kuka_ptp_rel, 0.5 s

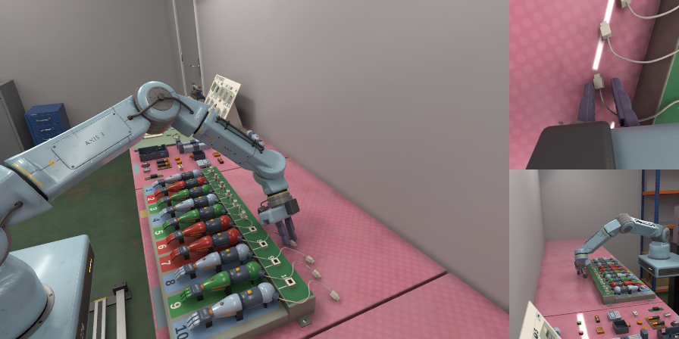R joints -35 69 -39 77 -13 54 62, 668 41 -10, 6 -58 -81, -88 -41 23, 23. Torso joints 512. Base. Camera 352 -501 492, 34 84 -44, 92 -39 -3

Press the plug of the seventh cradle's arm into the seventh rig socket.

PTP_REL {A1 -0.03, A2 -0.01, A3 0.00, A4 0.04, A5 0.01, A6 -0.05, A7 0.03}
GRIP(0.0)
